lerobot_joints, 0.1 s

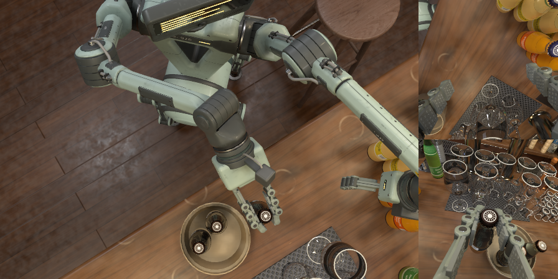R joints 134 -10 -73 51 -87 72 31, 559 274 256, 62 55 -56, 66 -75 0, 25. L joints 155 10 130 41 15 115 137, 455 492 195, 0 0 -100, 0 100 0, 116. Torso joints 294. Camera 536 160 953, -14 -4 -99, -23 97 0
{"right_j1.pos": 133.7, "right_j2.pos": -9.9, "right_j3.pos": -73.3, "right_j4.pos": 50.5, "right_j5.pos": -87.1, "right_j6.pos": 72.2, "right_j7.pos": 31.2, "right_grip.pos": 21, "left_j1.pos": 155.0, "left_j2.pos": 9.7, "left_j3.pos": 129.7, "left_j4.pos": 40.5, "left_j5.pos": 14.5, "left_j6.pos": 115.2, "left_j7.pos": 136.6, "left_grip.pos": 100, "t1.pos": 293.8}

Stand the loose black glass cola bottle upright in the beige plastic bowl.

{"right_j1.pos": 135.4, "right_j2.pos": -15.6, "right_j3.pos": -77.1, "right_j4.pos": 39.6, "right_j5.pos": -89.8, "right_j6.pos": 73.9, "right_j7.pos": 33.5, "right_grip.pos": 0, "left_j1.pos": 155.1, "left_j2.pos": 9.7, "left_j3.pos": 129.7, "left_j4.pos": 40.6, "left_j5.pos": 14.5, "left_j6.pos": 115.2, "left_j7.pos": 136.6, "left_grip.pos": 100, "t1.pos": 293.9}
